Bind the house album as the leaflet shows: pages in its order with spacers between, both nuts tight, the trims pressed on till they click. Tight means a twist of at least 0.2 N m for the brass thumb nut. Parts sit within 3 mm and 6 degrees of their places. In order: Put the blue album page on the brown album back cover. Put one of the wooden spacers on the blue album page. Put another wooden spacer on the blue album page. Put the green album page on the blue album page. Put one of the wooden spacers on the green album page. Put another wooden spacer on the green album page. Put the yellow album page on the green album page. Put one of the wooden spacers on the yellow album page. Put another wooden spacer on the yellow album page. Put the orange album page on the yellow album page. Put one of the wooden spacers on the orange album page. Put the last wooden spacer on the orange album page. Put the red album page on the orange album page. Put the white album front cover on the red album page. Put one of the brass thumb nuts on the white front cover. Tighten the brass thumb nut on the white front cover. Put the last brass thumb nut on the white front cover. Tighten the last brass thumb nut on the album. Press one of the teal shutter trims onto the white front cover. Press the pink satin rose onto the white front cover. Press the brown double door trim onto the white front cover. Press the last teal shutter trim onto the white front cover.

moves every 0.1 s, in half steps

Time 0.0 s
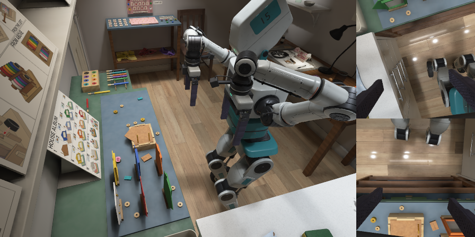C541 R518655470500600500515500401128e522607543 L551640395500600500485500599128e621591376

hold
R500494500 L500494500
R500480500e500482500 L500480500e500482500
R500466500e500464500 L500466500e500464500
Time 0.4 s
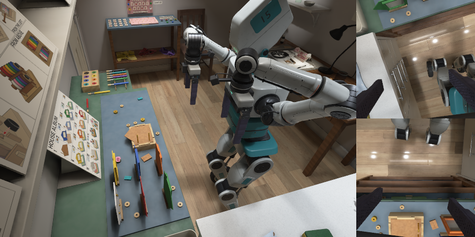C541 R518652470500600500515500401128e522606543 L551636395500600500485500599128e621590376

R500460500e500458500 L500460500e500458500
R500464500e498462501 L500464500e501462497
R500476500e498474501 L500478500e501474497
hold
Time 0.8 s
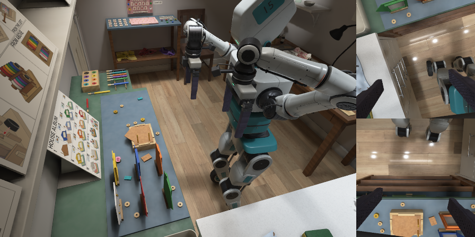C541 R518646470500600500515500401128e522598543 L551630395500600500485500599128e621581375

hold
hold
hold
R500500500
B500500502
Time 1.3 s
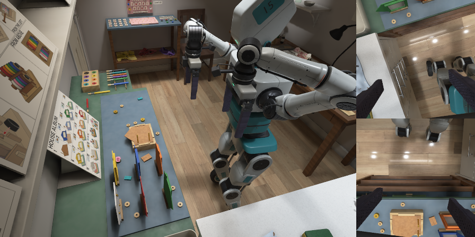C541 R518646470500600500515500401128e522598543 L551630395500600500485500599128e621582375

B500500510
B500500521
R501500497 B500500533
L502500499 B500500544
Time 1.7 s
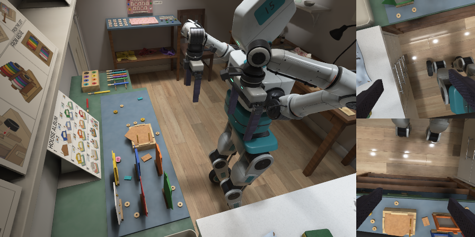C541 R520646463500600500523500403128e519598537 L558630391500600500478500597128e628582376

B500500553
L502500499 B500500560
B500500567
B500500572
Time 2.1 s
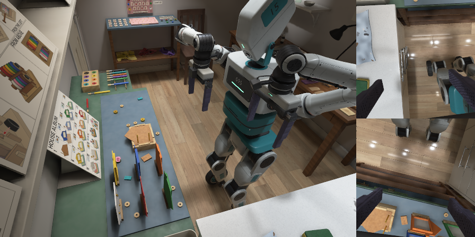C541 R527646446500600500541500409128e511598520 L578630383500600500459500591128e648582381

R502500499 L502498499 B500500575
B500500575
B500500574
B500500572
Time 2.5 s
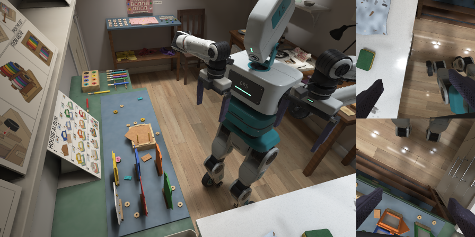C541 R539646428500600500561500421128e507598496 L604630379500600500439500579128e672582393

B500500568
B500500561
B500500553
L498500501 B500500543
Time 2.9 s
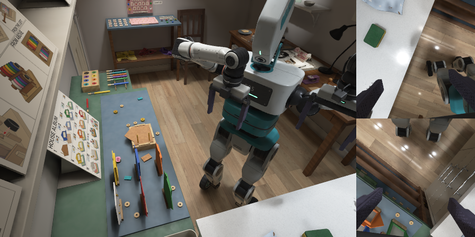C541 R551646416500600500574500433128e508598476 L624630379500600500426500567128e689582407

B500500533
R498500501 B500500522
B500500511
R498500501 L497500499 B505500503
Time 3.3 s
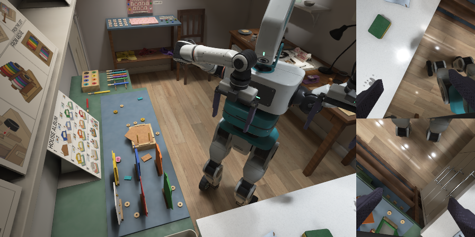C541 R555646413500600500578500437128e509598469 L630630380500600500422500563128e695582413

R498500501 B516500499
B530500499
B543500500
B552500501
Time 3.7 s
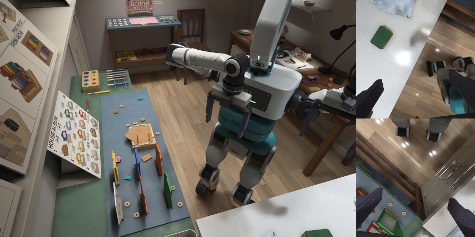C541 R546646402500600500578500437128e501598460 L620630369500600500422500563128e687582404

B558500501
B559500500
B557500500
B551500500
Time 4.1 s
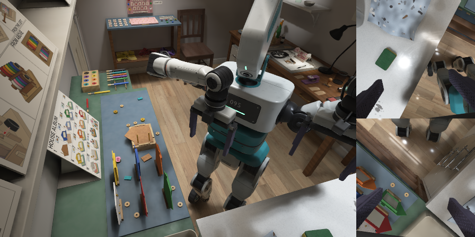C541 R529646381500600500578500437128e485598439 L604630348500600500422500563128e671582384

B542500500
B530500500
B517500501
B505500497
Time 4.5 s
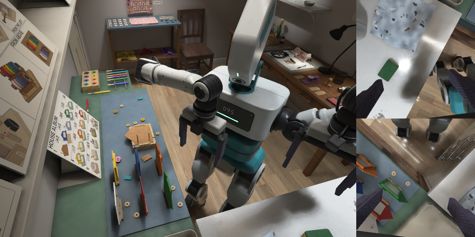C541 R522646372500600500578500437128e476598428 L596630339500600500422500563128e662582372

B499500486
B498500471
R496500502 L496500502 B500500456
B501500445
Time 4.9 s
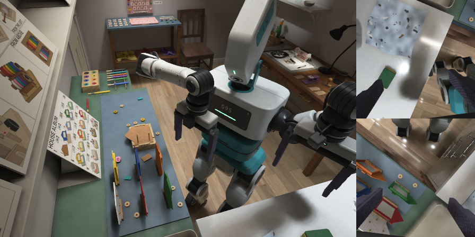C541 R515646379500600500571500430128e474598437 L586630338500600500429500570128e656582366

L497500499 B501500437
B500500433
L498500501 B500500433
B500500438
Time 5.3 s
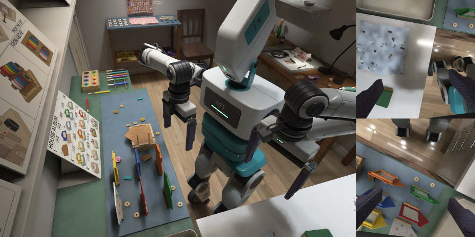C541 R502646393500600500555500417128e474598458 L563630339500600500445500583128e637581352

L500500500 B500500446
B500500458
B500500473
L502500499 B500500488
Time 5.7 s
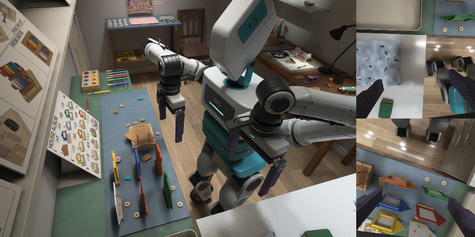C541 R496646402500600500545500411128e476598472 L550630341500600500455500589128e623581345

R501500497 L504500498
hold
hold
hold
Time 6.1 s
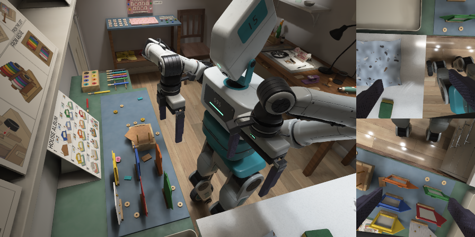C541 R496646402500600500545500411128e477598472 L551630341500600500455500589128e624582344

R496496502499502498460
R494492502498506496460
R488500507497516493460
R479510511494524487500
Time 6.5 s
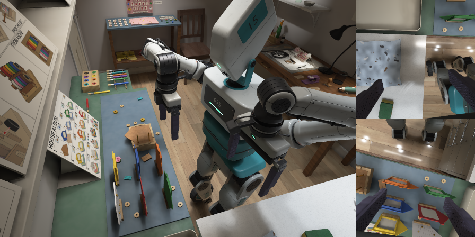C541 R494646403504600498537496407101e475598474 L551630341500600500455500589128e624582344

R473520514493528483460
R471526514493530483460
R470528515491532484460
R470530515491532484460
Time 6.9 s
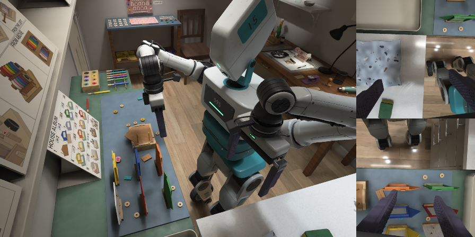C541 R488651406515598489513487402061e469605484 L551630341500600500455500589128e624582344

R470530515492532482460
R471528514492532482480
R471528514493532483500
R471528514493532483500
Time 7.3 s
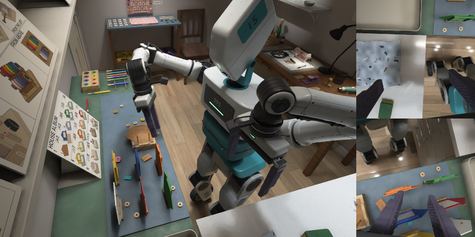C541 R481658409524595478487481403040e465612495 L551630341500600500455500589128e624582344

R470530515491532484500e493528555
R470530515491532484500e497526558
R472528516492532482500
R472528516492532482500
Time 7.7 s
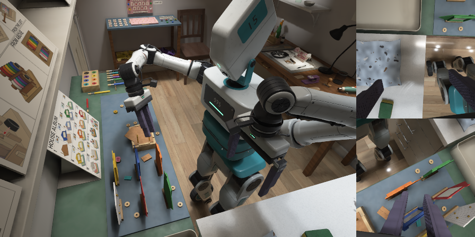C541 R475664413530589465460479411030e464619508 L551630341500600500455500589128e624582344

R470530515493532483500
R470530515493532483500
R471530514493532483500
R471528514491532484500
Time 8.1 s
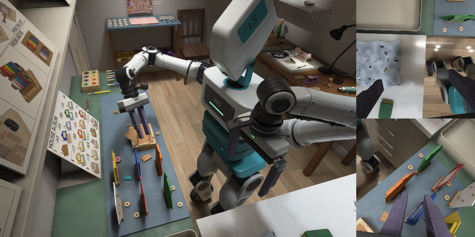C541 R468671416530583453437480425030e465626519 L551630341500600500455500589128e624582344

R470528515491532484500
R470528515492532482500
R471530514492532482500
R471530514491532484500
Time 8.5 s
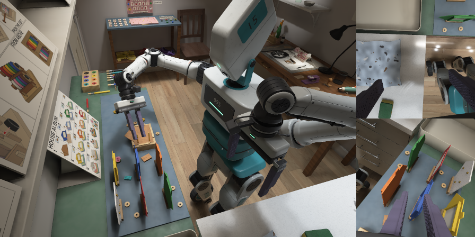C541 R461677419528575440418486444030e468633529 L551630341500600500455500589128e624582344

R470528515491534484500
R471528514493532483500
R473530514494528485500
R477530512494524487500
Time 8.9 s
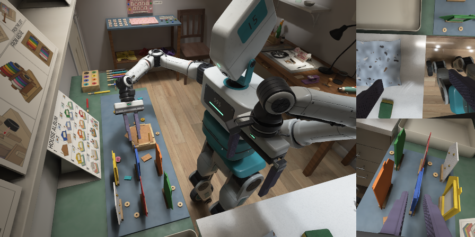C541 R455684422521569431406494466030e472637537 L551630341500600500455500589128e624582344

R486522508496516491500
R493516503498508496500
R498510501499504498500
R500502500
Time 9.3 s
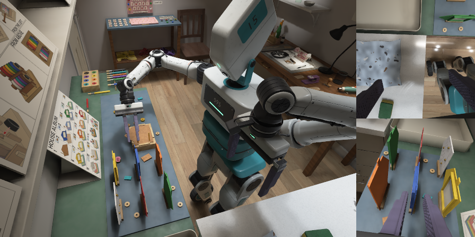C541 R454687423519567428404497472030e474639539 L551630341500600500455500589128e624582344

hold
hold
R500504496e497492497
R502510490
R503516481501500502500
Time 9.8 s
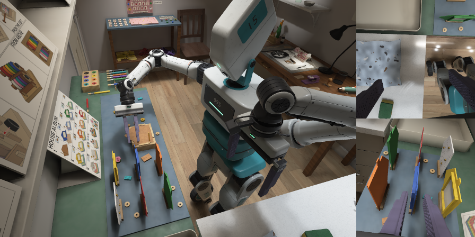C541 R454688422519567428404497471030e473638539 L551630341500600500455500589128e624582344

R505520476
R505516481
R503512488498500501500
hold
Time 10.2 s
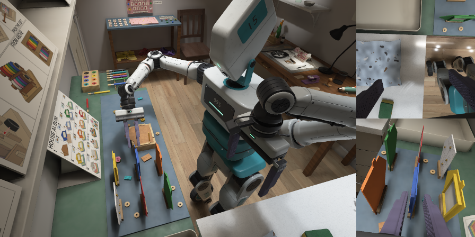C541 R455691418519567428404496471030e472640536 L551630341500600500455500589128e623582344

R501502497
hold
hold
R500500500500500500470
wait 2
